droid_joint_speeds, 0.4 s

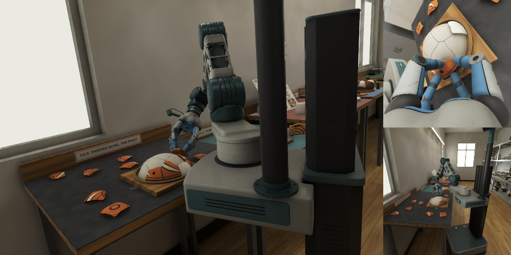R joints 58 0 31 130 -46 52 76, 362 -158 74, 6 75 -66, -24 -64 -74, 28, tips 0 -23 155, 33 0 158, 0 25 156, -34 0 158. Torso joints 566. Base. Camera -159 677 371, 47 -86 -22, -88 -46 -11

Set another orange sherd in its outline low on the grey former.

[-0.03, -0.06, -0.04, 0.10, 0.15, -0.15, -0.10, 0.92, 0.000, 0.000, 0.000, 0.000, 0.000, 0.000, 0.000, 0.000, 0.000, 0.000, 0.000, 0.000, 0.000, 0.000, 0.000, 0.000]
